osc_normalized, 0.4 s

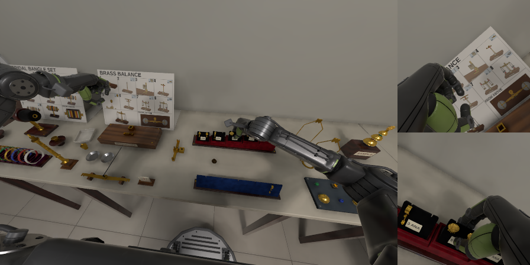R 551 -121 73, 13 14 -98, 99 -6 12, 7, tips 15 35 124, 24 56 126, 6 57 124, -10 43 56, -22 42 51. L 502 412 270, 37 -7 -93, -91 17 -37, 6, tips 18 -32 106, 18 -63 108, 6 -43 74, -10 -40 66, -22 -40 59. Base. Camera 102 11 552, 68 7 -73, 11 -99 0

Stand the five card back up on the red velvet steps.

[0.000, 0.000, 0.000, 0.000, 0.000, 0.000, 0.82, -0.014, -0.095, 0.026, 0.013, 0.053, 0.012, 0.002, 0.043, 0.014, 0.000, 0.000, 0.000, 0.000, 0.000, 0.000, 0.000, 0.000, 0.000, 0.000, 0.000, 0.000, 0.87, 0.000, 0.000, 0.000, 0.000, 0.000, 0.000, 0.000, 0.000, 0.000, 0.000, 0.000, 0.000, 0.000, 0.000, 0.000, 0.000, 0.000, 0.000]
